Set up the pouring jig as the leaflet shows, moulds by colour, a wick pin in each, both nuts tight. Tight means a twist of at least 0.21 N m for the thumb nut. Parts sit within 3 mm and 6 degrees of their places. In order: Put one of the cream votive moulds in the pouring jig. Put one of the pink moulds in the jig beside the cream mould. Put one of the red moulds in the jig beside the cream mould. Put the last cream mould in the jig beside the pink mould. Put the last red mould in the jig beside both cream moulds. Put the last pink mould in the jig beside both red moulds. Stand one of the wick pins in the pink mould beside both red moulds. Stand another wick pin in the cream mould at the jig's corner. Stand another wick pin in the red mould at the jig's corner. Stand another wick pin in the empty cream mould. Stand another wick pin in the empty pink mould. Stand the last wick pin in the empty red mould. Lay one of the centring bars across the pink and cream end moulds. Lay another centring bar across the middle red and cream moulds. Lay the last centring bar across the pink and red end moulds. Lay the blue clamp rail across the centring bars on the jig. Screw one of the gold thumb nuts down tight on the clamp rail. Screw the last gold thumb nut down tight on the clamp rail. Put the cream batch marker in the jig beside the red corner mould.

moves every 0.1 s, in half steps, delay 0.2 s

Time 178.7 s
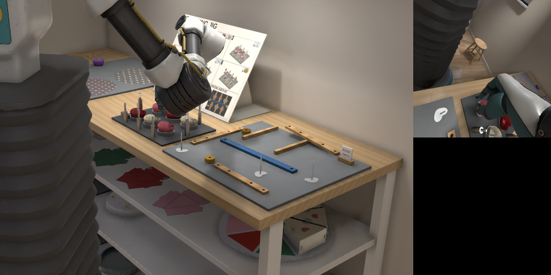C522 R477632628498600501401498514004t515533625i515561626m507544574r491540566l479539560e490590551

R519526466
R508522485500498500500
R501510496
hold
R498498500
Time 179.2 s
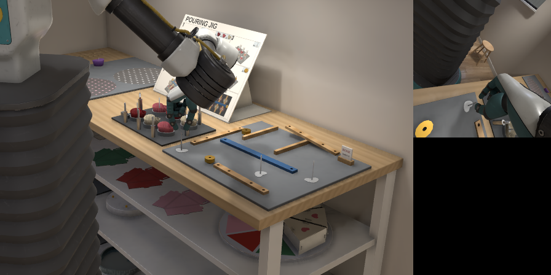C522 R485638615500600500400500508004t515533625i515561626m507544574r491540566l479539560e499581539

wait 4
R500498502
hold
hold
R498498500
hold
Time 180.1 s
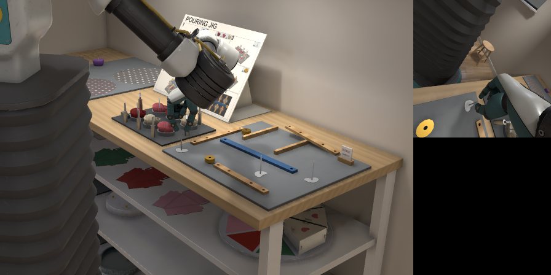C522 R485638615500600500400500508004t515533625i515561626m507544574r491540566l479539560e499581539

hold
R496510501
R494522501498500498500
R494526501
R496518501
R498510502
hold
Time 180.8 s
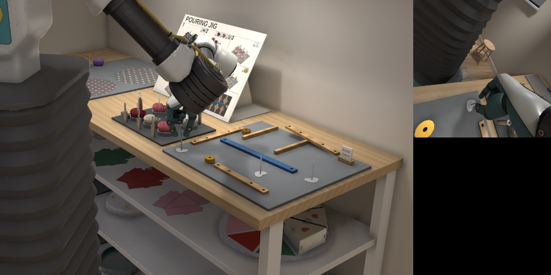C522 R485643615500600500400500508004t515533625i515561626m507544574r491540566l479539560e496585540

R498498500
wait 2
Rt500506500i501494500
hold
Rt500506500i501493500
Rt500506499i501494499
